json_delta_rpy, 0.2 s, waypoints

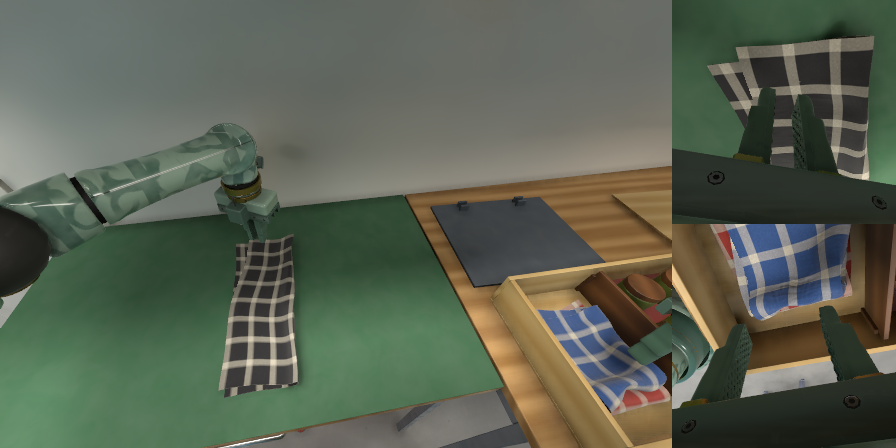R 225 -452 136, -9 1 -100, -2 -100 -1, 54. L 591 87 57, 0 1 -100, -49 -87 -1, 15. Base. Head -10 46. Camera 180 -14 493, 68 -12 -72, -17 -98 0

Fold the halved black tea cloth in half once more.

{"right": {"position": {"x": -9.3, "y": -9.6, "z": -0.5}, "rotation": {"roll": -0.4, "pitch": 0.8, "yaw": 0.0}}, "left": {"position": {"x": 0.0, "y": 1.3, "z": -1.8}, "rotation": {"roll": 0.0, "pitch": 0.0, "yaw": -0.4}}, "base": {"forward": 0.0, "left": 0.1, "turn_left": 0.0}}
